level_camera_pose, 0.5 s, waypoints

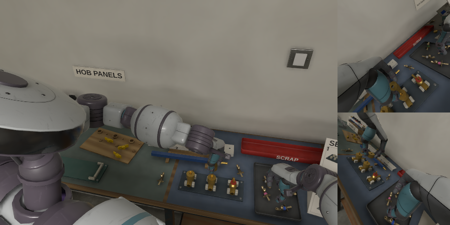R 372 856 656, -8 99 9, -19 -10 98, 28, tips 21 24 153, 22 91 155, 9 54 93. L 158 831 766, 0 100 -1, -46 0 -89, 27, tips 21 -33 153, 33 -79 154, 8 -81 154. Base. Camera 954, -2 59 81, 100 3 0
R593714414492599509481490598028t500500500i500500500m500500500 L539708442500600499454500411027t500500500i500500500m500500500 B500500500

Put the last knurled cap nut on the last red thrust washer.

R593714414492599509481489598027t500501500i500499500 L553712435500600500474501403012t501487497i499506498m500507498
